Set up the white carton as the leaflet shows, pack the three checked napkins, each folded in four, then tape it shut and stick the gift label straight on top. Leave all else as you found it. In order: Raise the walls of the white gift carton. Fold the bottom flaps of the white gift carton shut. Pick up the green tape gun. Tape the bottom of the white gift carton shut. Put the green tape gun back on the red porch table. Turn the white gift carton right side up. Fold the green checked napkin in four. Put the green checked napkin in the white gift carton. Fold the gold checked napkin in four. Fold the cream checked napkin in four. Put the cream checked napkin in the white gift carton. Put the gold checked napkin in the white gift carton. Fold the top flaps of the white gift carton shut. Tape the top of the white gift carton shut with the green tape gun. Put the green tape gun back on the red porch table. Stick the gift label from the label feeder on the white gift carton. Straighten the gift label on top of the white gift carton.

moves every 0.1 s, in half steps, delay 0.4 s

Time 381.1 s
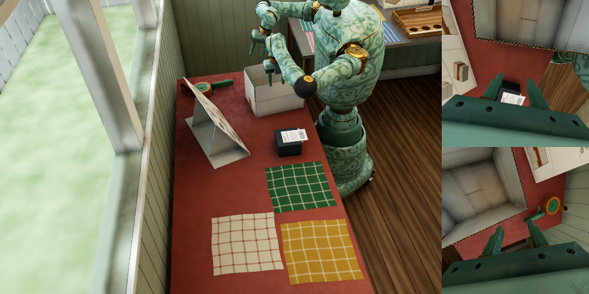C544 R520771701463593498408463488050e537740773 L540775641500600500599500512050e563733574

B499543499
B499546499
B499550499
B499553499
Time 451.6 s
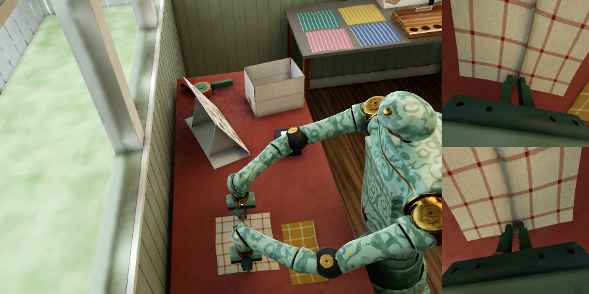C544 R490835494500600499400500495013e549765534 L491833436500600500600500505014e555769403

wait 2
R500506500500500500497 L502508499500500500497
hold
R500506500500500500504 L501506498501500498505
hold
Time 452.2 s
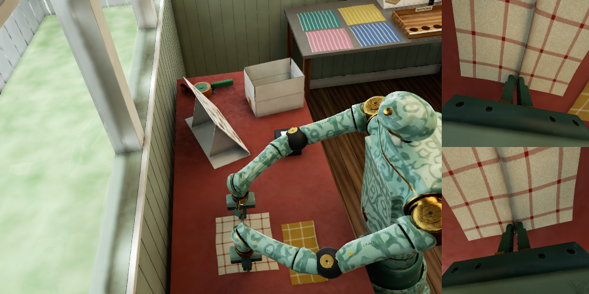C544 R490835494500600499400500495009e549765534 L491833436500600500600500505008e555769403

R502506501500500500495 L500506500500500500495
hold
hold
hold
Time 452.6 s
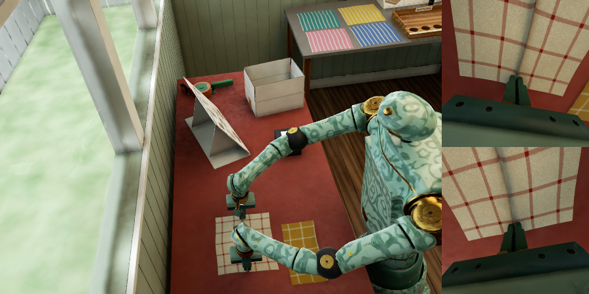C544 R490835494500600499400500495005e549765534 L491833436500600500600500505004e555769403

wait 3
R502508501
hold
hold
R499492502 L500490500
R499476502 L500474500
R499462502 L498462501
R499460502 L499460502
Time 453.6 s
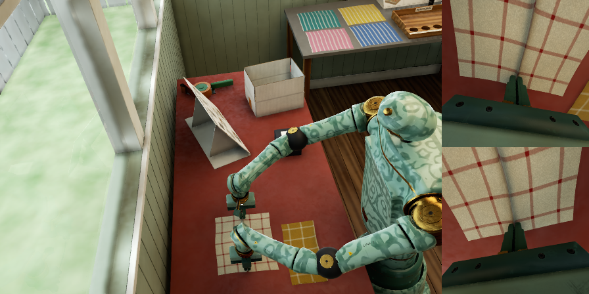C544 R490835494500600499400500495002e549765534 L491833436500600500600500505002e555769403

R499460502 L499462502
R498462501 L498464501
R498462501 L498462501
R499462502 L499464502
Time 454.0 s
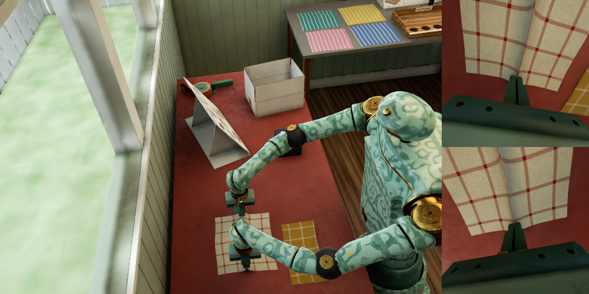C544 R490829494500600499400500495002e548763536 L491828436500600500600500505002e554768401

R499464504 L498466501
R495466505 L495468505
R495468505 L495470505
R495466505 L495468503
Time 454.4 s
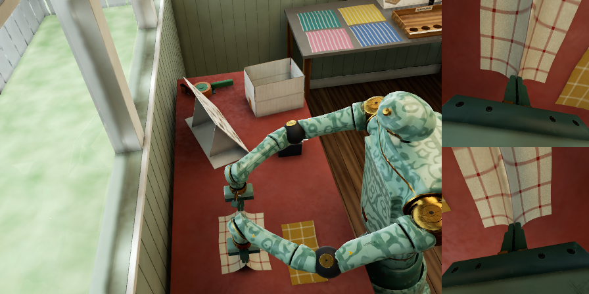C544 R489821495500600499400500495002e547759538 L490820436500600500600500505002e553764401

R496466505 L495468503
R496466505 L495468505
R494466507 L495468505
R494470507 L497472503498500499500
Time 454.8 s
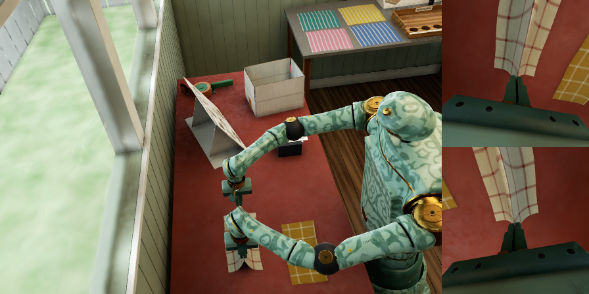C544 R488813496500600500400500495002e546755539 L489813437500600500600500505002e552760401

R497482503 L498482501
hold
hold
hold
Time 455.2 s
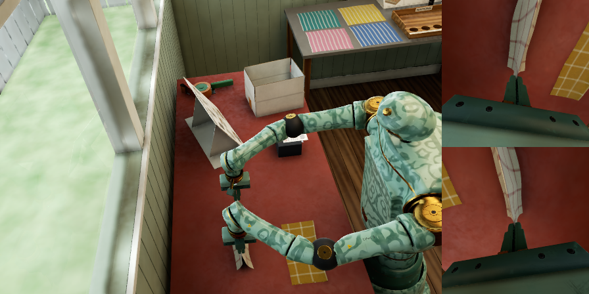C544 R487806497500600499400500495002e546751539 L487806438500600500600500505002e551756403

R502498501
hold
hold
hold
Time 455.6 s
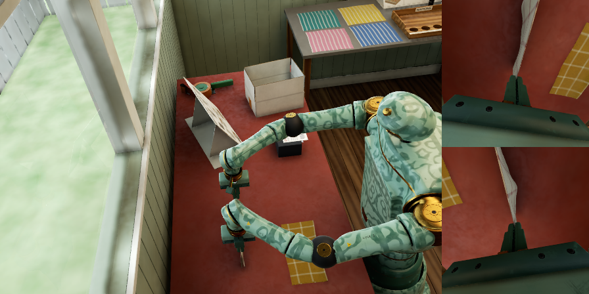C544 R486805497500600500400500495002e545750539 L487804438500600500600500505002e550755404

hold
hold
hold
hold
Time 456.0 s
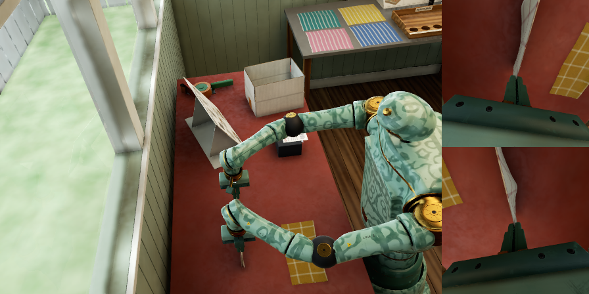C544 R486804497500600500400500495002e545750539 L487804438500600500600500505002e550755404

R512506501501500504500 L513506499499500504500
R524514503500500506500 L523514500500500506500
R529518502500500506500 L529518502500500506500
R527518501500500506500 L529518502500500506500
R524518503500500508500e507508533 L525520501500500508500
R520516502500500508500 L523518500502500509500
